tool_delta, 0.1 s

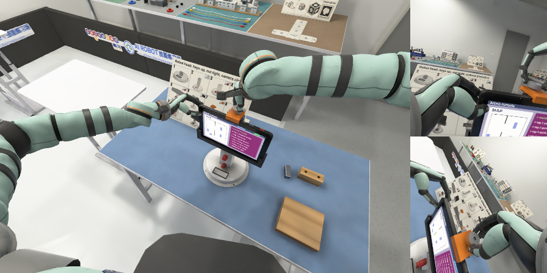R 96 391 417, -1 100 1, 1 -1 100, 19, tips 10 22 104, 18 55 105, 4 54 105. L -16 445 460, 87 49 -9, -19 17 -97, 10, tips 12 -28 104, 17 -51 105, 3 -49 105. Base. Camera 731, 0 79 61, 100 1 0

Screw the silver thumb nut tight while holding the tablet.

R500501500500499501486t502503500i500498500m500499500 L500501502500501500490t500498499i500502499m500501501 B500500500
